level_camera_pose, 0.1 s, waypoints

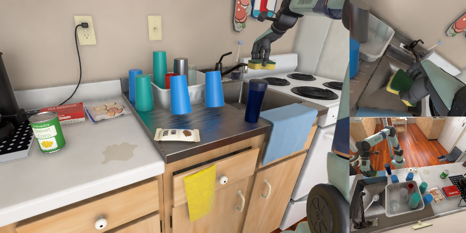R 365 146 835, 0 100 -1, -24 1 97, 41, tips 17 13 125, 21 70 126, 4 68 126, -13 65 122, -28 64 109. Camera 362, 0 44 90, 100 0 0
R591536459500600499476501597041t500500500i500500500m500500500r500500500l500500500

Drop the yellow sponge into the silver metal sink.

R599547465501600500475500597025t499509499i500497499m500498500r501498500
